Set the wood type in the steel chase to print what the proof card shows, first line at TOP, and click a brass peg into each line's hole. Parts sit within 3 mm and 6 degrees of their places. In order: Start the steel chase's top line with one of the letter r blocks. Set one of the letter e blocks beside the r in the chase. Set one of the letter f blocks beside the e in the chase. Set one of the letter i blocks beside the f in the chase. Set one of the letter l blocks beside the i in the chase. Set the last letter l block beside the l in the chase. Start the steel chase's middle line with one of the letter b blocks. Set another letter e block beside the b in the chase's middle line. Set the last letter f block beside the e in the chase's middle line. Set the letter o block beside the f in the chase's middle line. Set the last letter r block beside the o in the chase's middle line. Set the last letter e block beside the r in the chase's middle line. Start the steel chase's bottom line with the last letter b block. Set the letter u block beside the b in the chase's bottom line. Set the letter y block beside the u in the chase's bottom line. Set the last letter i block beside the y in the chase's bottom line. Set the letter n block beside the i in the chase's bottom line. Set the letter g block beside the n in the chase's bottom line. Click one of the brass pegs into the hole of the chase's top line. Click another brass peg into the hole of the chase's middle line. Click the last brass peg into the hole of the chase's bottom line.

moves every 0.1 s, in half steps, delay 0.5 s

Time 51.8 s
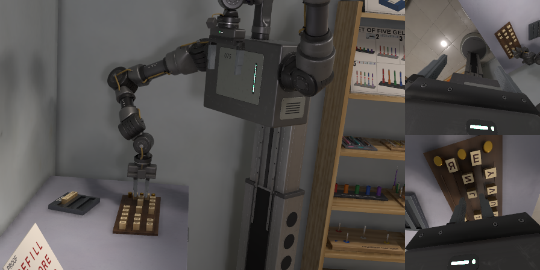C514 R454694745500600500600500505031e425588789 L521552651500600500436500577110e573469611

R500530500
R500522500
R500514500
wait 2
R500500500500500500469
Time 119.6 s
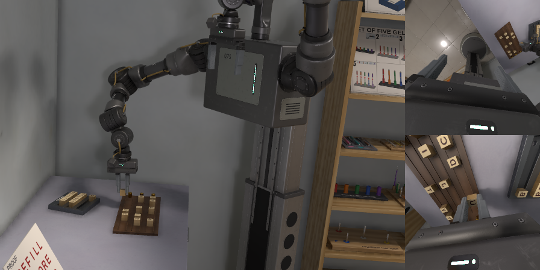C514 R432688737507600499401507508021e425587790 L521552651500600500436500577110e573470611

R455522501499508496500
R479520501500504500500
R494514500
hold
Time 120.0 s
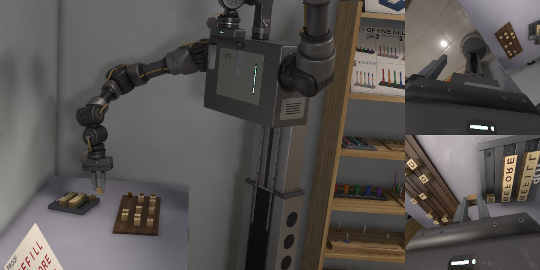C514 R410688737513599497403514520021e423586785 L521552652500600500436500577110e573470611

R501504501
hold
hold
hold
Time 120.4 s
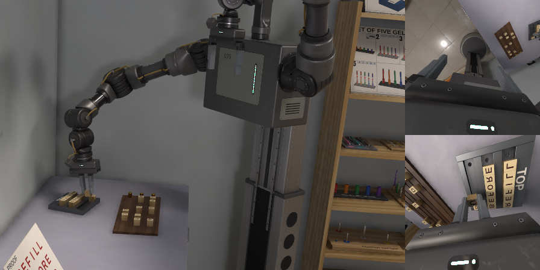C514 R404692737515599496404516524021e422588780 L521552651500600500436500577110e573470611

hold
R501512507
R502526514
R505528514
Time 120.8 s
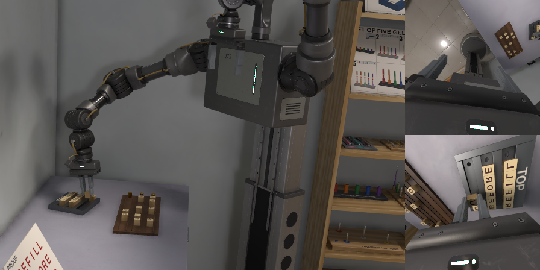C514 R404693737515599496404515524021e422588780 L521552651500600500436500577110e573470611

R503520509
R497510506
R494504505
R497504508503500509500
R503506509505500517500
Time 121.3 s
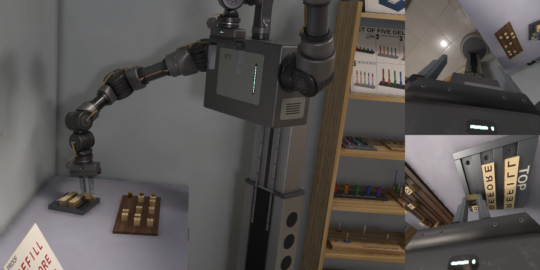C514 R404696739515599496404515524021e423590780 L521552651500600500436500577110e573470611

R504510513506500521500
R505510512505502520500
R505508509501502513500
R503504503500500506514
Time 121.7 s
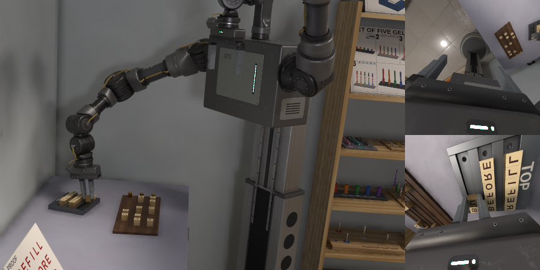C514 R404698740515599496404515523021e424591780 L521552651500600500436500577110e573470611

R500500500500500500510
hold
hold
R500498500
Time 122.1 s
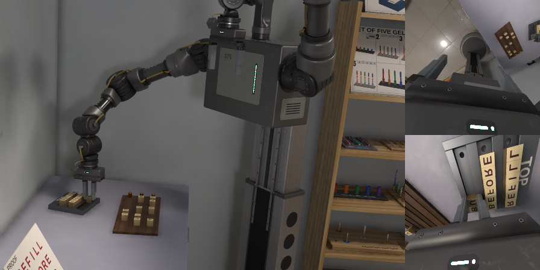C514 R405700743501600500403501524021e425591785 L521552651500600500436500577110e573470611

R500486500
R503470500
R517454503
R539448507
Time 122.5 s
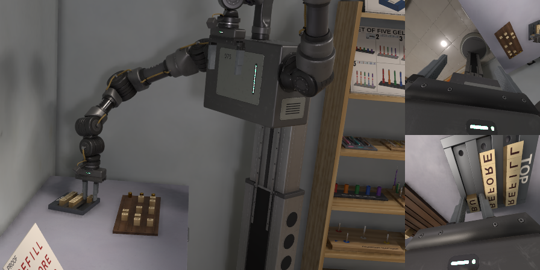C514 R405700743500600500403500524031e425591785 L521552651500600500436500577110e573470611

R567460514500496500500e504472540
R590478520500492500500
R601492524501488499500
R602498522501486499500
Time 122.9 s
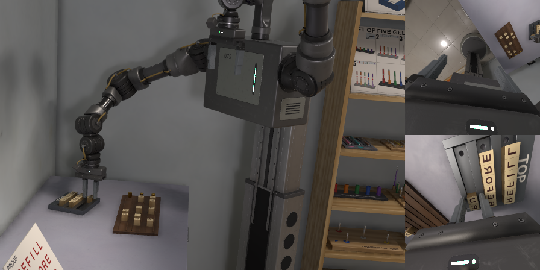C514 R405696743500600500403500524031e425588788 L520552651500600500436500577110e573470611

R601500521499484499500
R601502521499484499500
R601500521500484500500
R601500521500484500500
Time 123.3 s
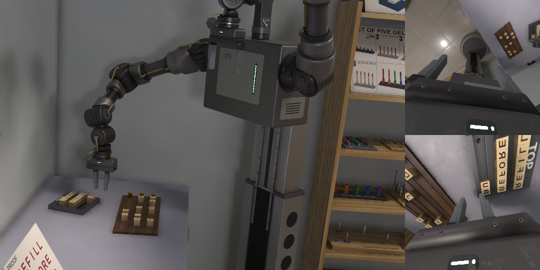C514 R420689746499600500402499521031e427584797 L521552651500600500436500577110e573470611

R601504521501484499500
R595508520501486499500e513522505
R574516515499488499500e514522501
R548522510499490499500
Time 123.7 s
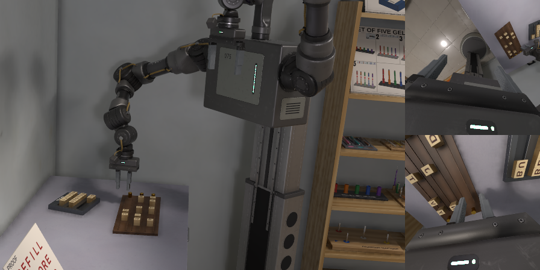C514 R441689750500600500400500510031e431586802 L521552651500600500436500577110e573470611

R524520505
R507514502
hold
R500504500
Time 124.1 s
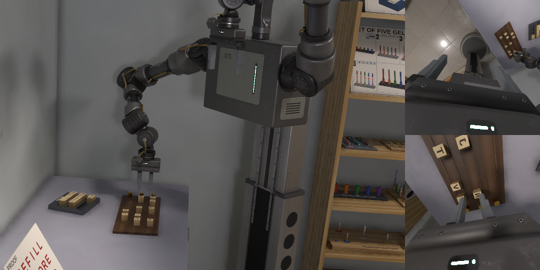C514 R461690755500600500400500499031e434590804 L521552651500600500436500577110e573470611

R500502500
hold
hold
R501514501
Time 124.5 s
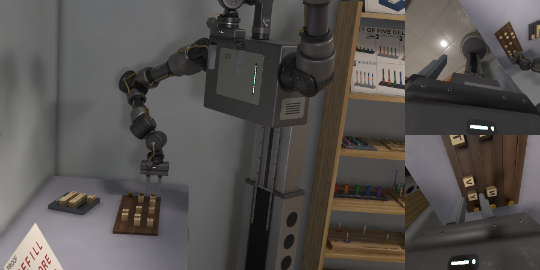C514 R466694756500600500400500495031e435593804 L521552651500600500436500577110e573470611

R501528501
R501530501
R500522500
R500512500
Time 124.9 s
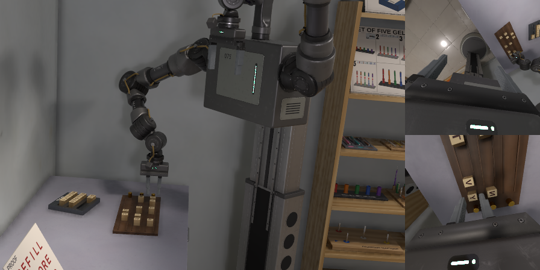C514 R466694756500600500400500495031e435593804 L521552651500600500436500577110e573470611

R500506500
hold
hold
hold
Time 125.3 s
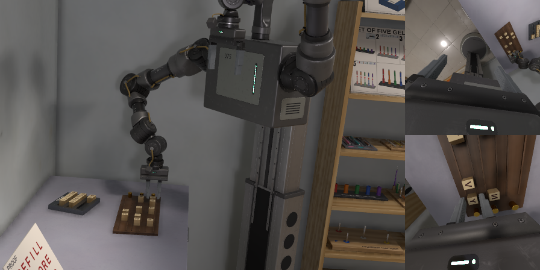C514 R466699756500600500400500495031e436595803 L521552651500600500436500577110e573470611

R500500500500498500469
hold
hold
hold
hold
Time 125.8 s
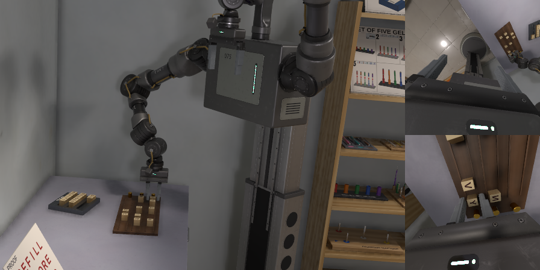C514 R466700756500600500400500495031e437596803 L521552651500600500436500577110e573470611

hold
R500492500
R500478500
R496458498
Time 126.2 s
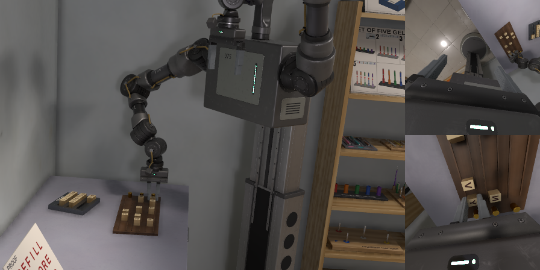C514 R466700756500600500400500495021e437596803 L521552651500600500436500577110e573470611

R485442495
R464446487500502500500
R436464478501504499500
R415482470502508496500
R409494467502512493500
R409500467502514493500
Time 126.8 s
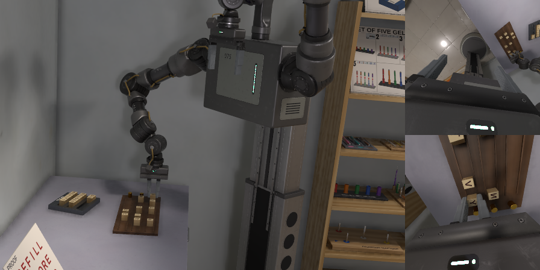C514 R465694756500600500400500495021e435592804 L521552651500600500436500577110e573470611

R408500465500514494500e478488471
R406500467499512493500e479488468
R406498467499512493500
R409498467499514493500
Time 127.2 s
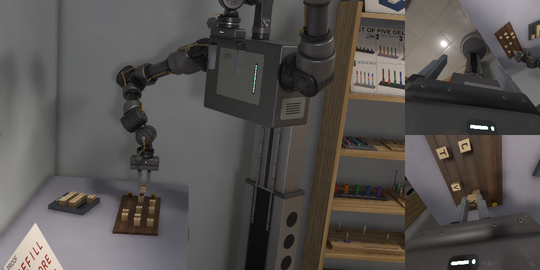C514 R451687751502600500400502499021e430586801 L521552651500600500436500577110e573470611

R409500467500514494500
R409502467500514494500
R408504465499514496500
R420510470499512496500
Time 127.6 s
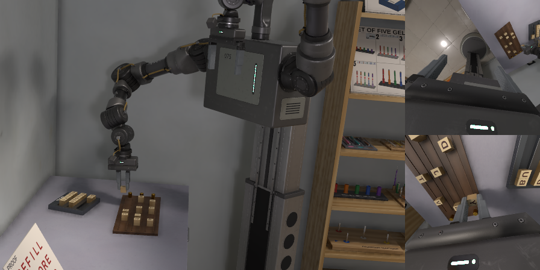C514 R432688744508600499401508508021e426585795 L521552651500600500436500577110e573470611

R444520478499508496500
R469522488499506499500
R487518495
R499510501
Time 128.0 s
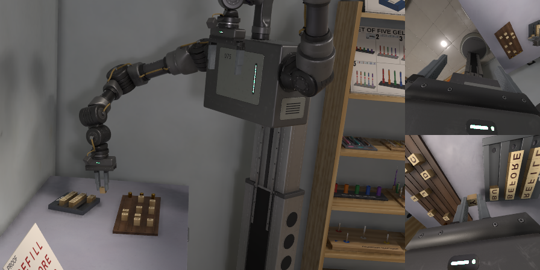C514 R413688737513599498403513518021e423586784 L521552651500600500436500577110e573470611

R501504501
hold
hold
hold
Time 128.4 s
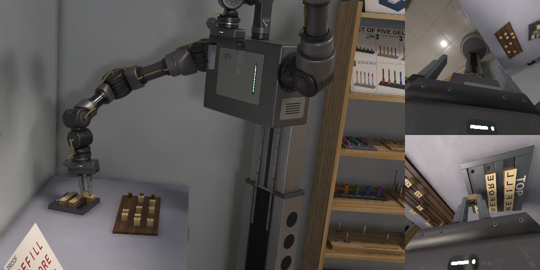C514 R402691733515599496404516524021e422589776 L520552651500600500436500577110e573470611

R503516509
R504530516
R504530516
R501518510
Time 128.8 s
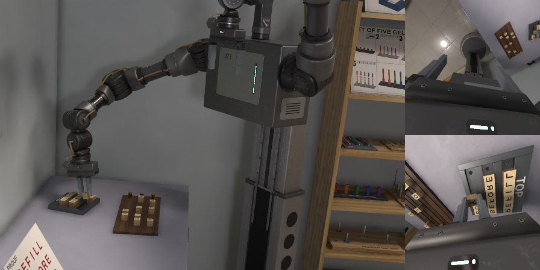C514 R402692733515599496404515524021e422589776 L521552651500600500436500577110e573470611

R498508507
R496504507
R497504508503500509500
R503508509505500517500
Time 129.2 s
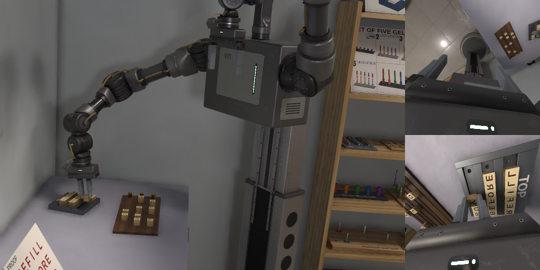C514 R403697735515599496404516524021e423591776 L521552651500600500436500577110e573470611

R505510512506500521500
R507510513505500520500
R504506507
R501504501501500504515
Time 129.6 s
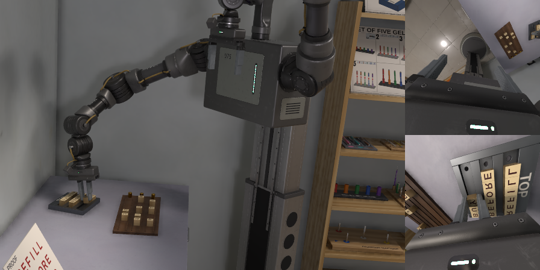C514 R403698736513599496404514524021e423592777 L521552651500600500436500577110e573470611

R501502501501500501510
Re496494496
hold
hold
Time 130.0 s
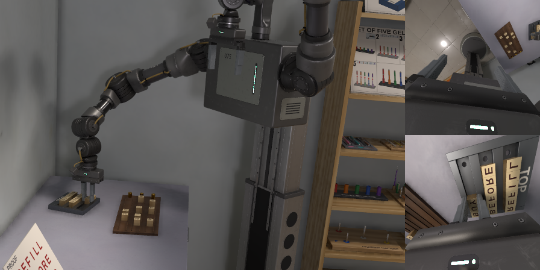C514 R404700738500600499403500524021e425592782 L521552652500600500436500577110e573470611

R500500497
R500496497
R501484499
R501470499
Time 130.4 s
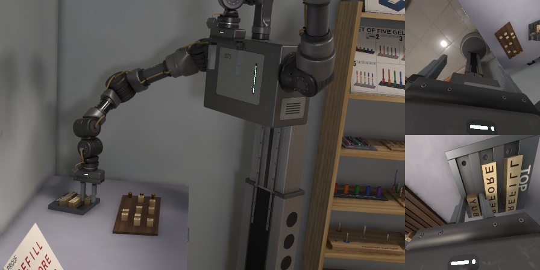C514 R404700739500600500403500524031e424591781 L521552651500600500436500577110e573469611

R514454492
R532446481
R559460467500498500500
R575478455500494500500
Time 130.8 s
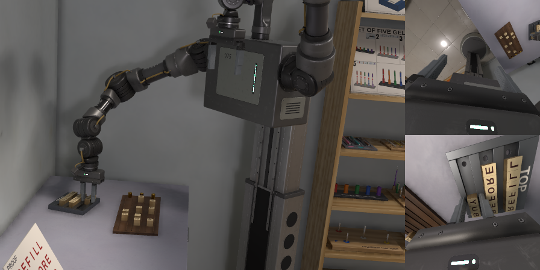C514 R404699738500600500403500524031e424591782 L521552651500600500436500577110e573469611

R587492449500488497500
R587498449500486497500
R588502448501484499500
R587502449500484500500e500524450
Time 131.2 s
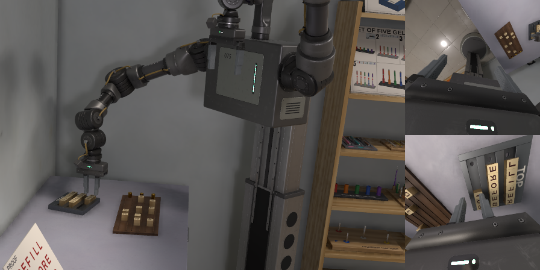C514 R410690735499600500403499523031e423587784 L521552652500600500436500577110e573469611

R588500448500484500500
R587500449500484500500
R588502448500482500500
R584506452501484499500
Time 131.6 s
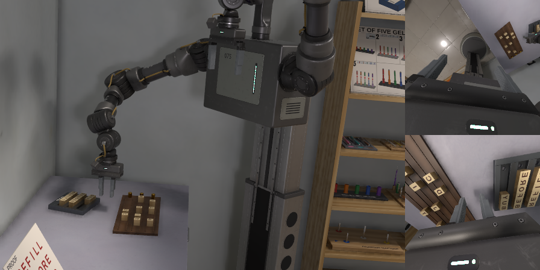C514 R428689724500600500401500514031e424592778 L521552651500600500436500577110e573469611

R565516461501488499500
R542524475500490500500
R520520489
R506512497
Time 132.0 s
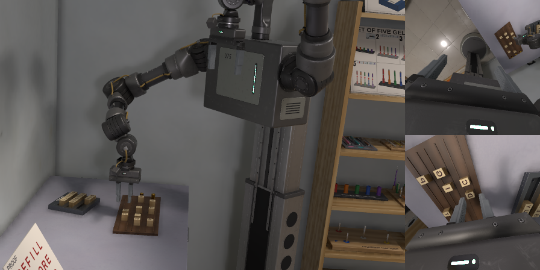C514 R446689713499600500400499502031e425598766 L521552651500600500436500577110e573469611

R501506501
R501504501
R500502500
hold
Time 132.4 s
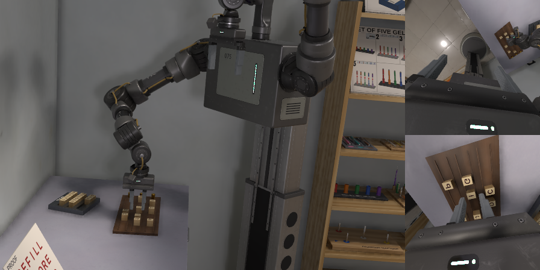C514 R456693707500600500400500495031e428603758 L521552651500600500436500577110e573469611

hold
hold
R500514500
R500528500
